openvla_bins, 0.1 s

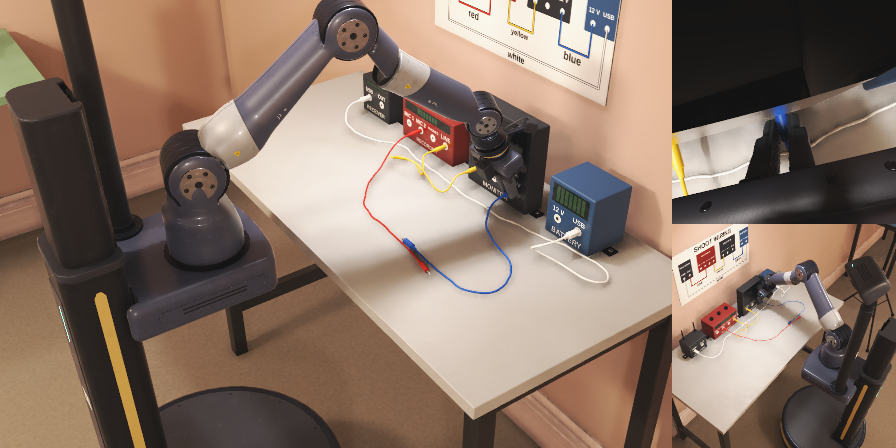R 362 -72 1747, 39 62 68, 52 47 -72, 11. Base. Camera 1797, -5 -82 -56

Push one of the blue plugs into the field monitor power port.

126 129 127 128 128 128 1 128 128 128
